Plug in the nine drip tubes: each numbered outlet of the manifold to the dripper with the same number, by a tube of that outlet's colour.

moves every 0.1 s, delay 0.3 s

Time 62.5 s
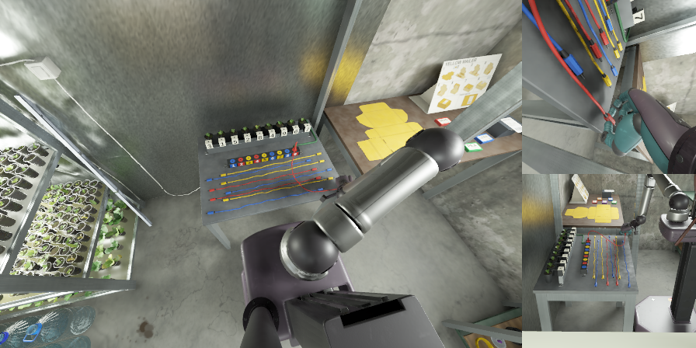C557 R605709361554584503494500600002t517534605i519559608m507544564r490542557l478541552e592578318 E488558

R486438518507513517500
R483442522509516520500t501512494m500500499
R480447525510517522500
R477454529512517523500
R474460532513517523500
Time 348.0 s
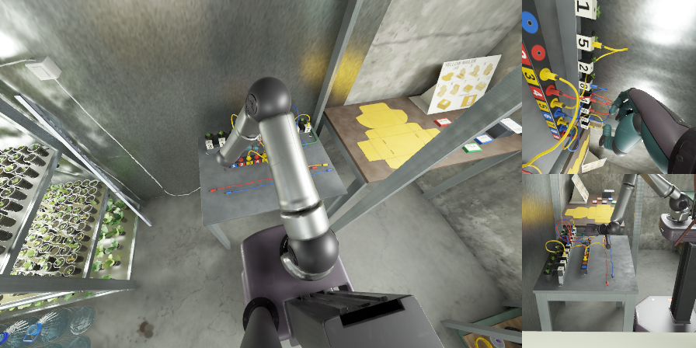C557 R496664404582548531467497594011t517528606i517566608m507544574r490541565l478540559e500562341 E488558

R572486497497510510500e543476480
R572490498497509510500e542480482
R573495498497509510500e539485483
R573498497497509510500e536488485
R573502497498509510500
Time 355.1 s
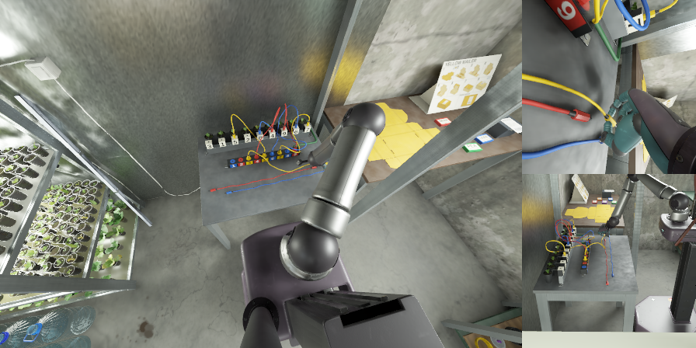C557 R590710400553584489520500598002t518534606i519558608m507544564r490541557l478541552e564582346 E488558

R499488499t501507497i501493496m500500501r500501501
R497475500501500500500t501512494i502488493e498479492
R494457500502501501500t502513493i503487492m499500500r500501500e494464485
R489445500503501503500t502513493i503486492m500500499r500500499l500500499e490454480
R483437501504503506500e487448474
R476435502506503509500t501513494m500500499r500500499
R469436504508505512500
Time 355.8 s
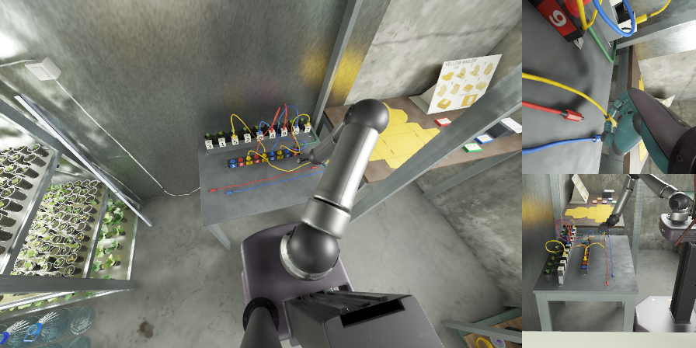C557 R589704400553584490520500598001t518535605i518558608m507545564r490543558l478542552e563577344 E488558

R464439504510506515500
R457443505511506517500
R452448505512506518500
R447454506512506519500e490472472
R443460506513506519500
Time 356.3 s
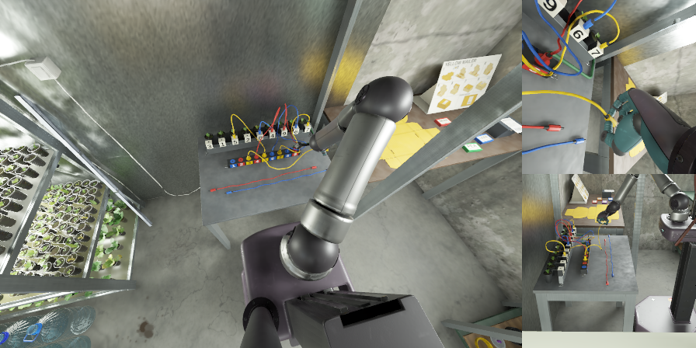C557 R580679402542591495525493596001t518535605i518558608m506545563r490543556l478542551e558557333 E488558

R440467507513506519500
R438472507513505519500
R435477508513505519500
R434481508512504519500e498498499
R433484508512504519500e500503504
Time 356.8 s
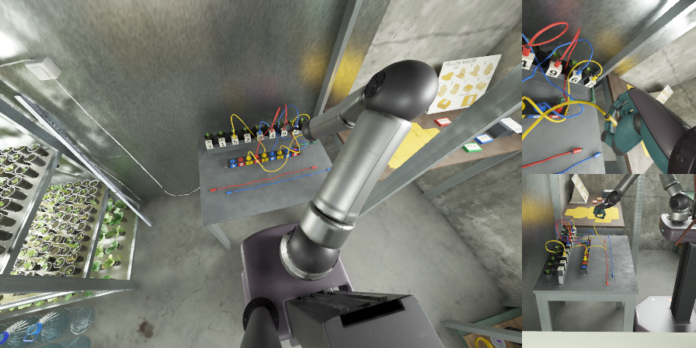C557 R558662406519598510536484592001t518535605i518558608m506545563r490543556l478542551e553545322 E488558

R433487508511504520500e501507509
R433490508511504520500e500510514
R432492509511504520500e499514520
R432494509511504519500e497518525
R432495509512504519500e495523529
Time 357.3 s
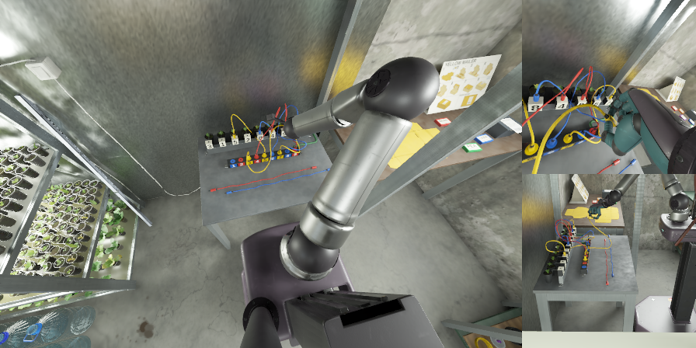C557 R534655410497597525546479587001t517535605i518558608m506545563r490543556l478542551e551544321 E488558

R431497508512504519500e492527533
R431500508513504519500e488531536
R431502508512504519500e484535538
R431503509512505519500e479539539
R431505508511505520500
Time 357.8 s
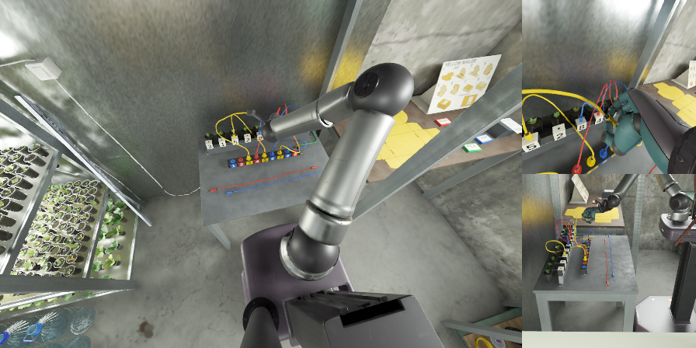C557 R506652416475588540556479580001t517535605i518558608m506545563r490543556l478542551e550551331 E488558

R431506508511505521500
R432509508510505521500
R432511508510506521500
R432514508511506521500
R432517508511507520500e449558525
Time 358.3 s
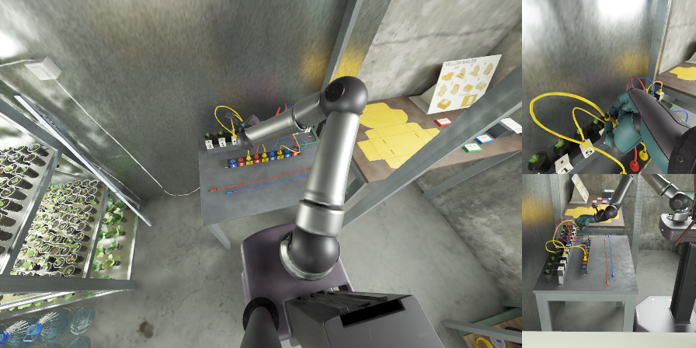C557 R474652421455569558567483572001t517535605i518558608m506545563r490543556l478542551e542566346 E488558

R433522508511506519500
R435526508509506517500t502516492i503484490
R439533507508505514500t503518489i504481487
R444539507506504511500t503521488i504479485
R456544505504503508500t504523485i505477482
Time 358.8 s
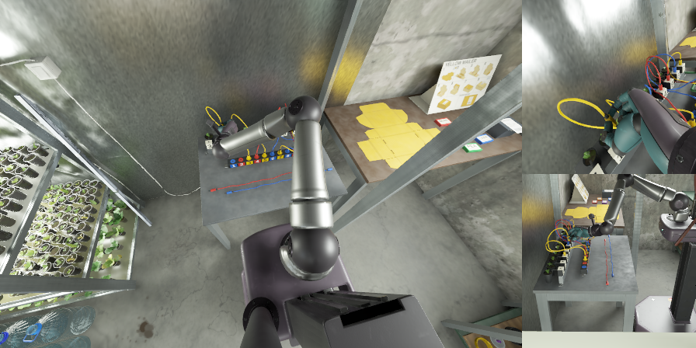C557 R446657426445545570576493564001t517535605i518558608m506545563r490543556l478542551e524587357 E488558

R469544504t504525483i505475480
R482537502t505526482i506474479r500501499
R491528501501500501500
R497519500t504524484i506475480m500501499
R500513499t503520487i505478484m500501498r500501499l500501499
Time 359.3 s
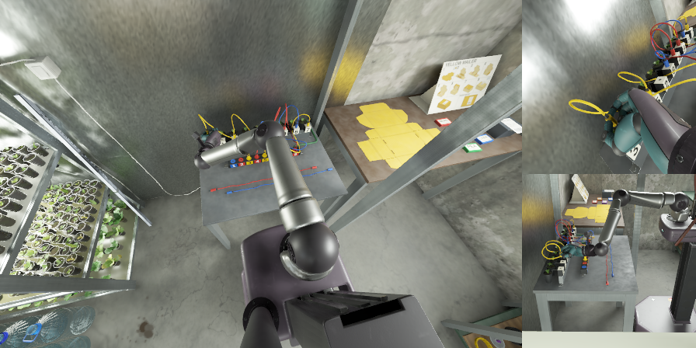C557 R426670430443531576580499560000t517536605i519557608m506545563r490543556l478542551e503609358 E488558

R501508499t502516491i504482488m500501498r500501498l500501498
R500504499t502512494i503485491
R501503500t502511495i503486492l501500500
R501502499t502512494m500500501r500500501
hold
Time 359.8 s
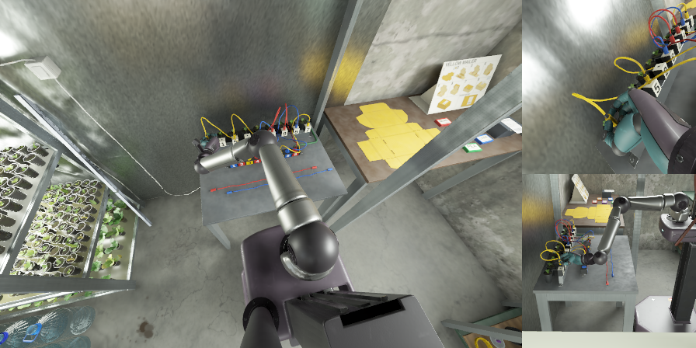C557 R423681431443529577580500559000t518536605i518557608m506546562r490544555l478542550e498616357 E488558

R501500499
hold
hold
hold
hold
R502499499
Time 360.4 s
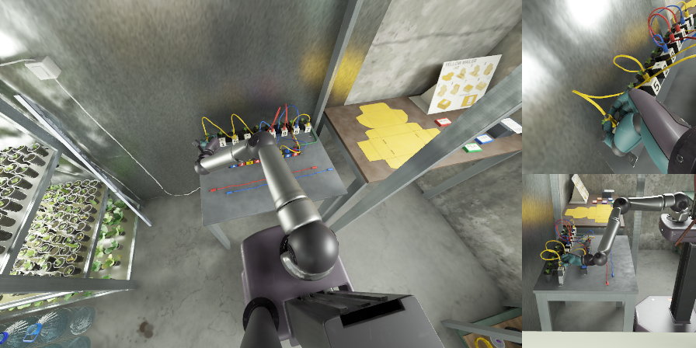C557 R422682431443529577580500559001t518535605i518557608m506546562r490544555l478543550e498617357 E488558

R503498500
hold
hold
hold
R501499499
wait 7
R501501499500500499500
R501504499499500498500
R501506499
R501506499
R502505499
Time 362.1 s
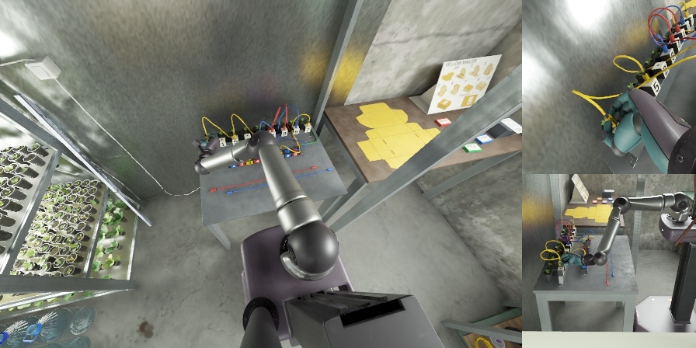C557 R423682431443529577580500559001t518535605i518557608m506546562r490544555l478543550e498617357 E488558

R502505499
R502505499
R501506499
R501507498t501515492i504484488m500499501r500499500l500499501
R501507498t501518490i504481486
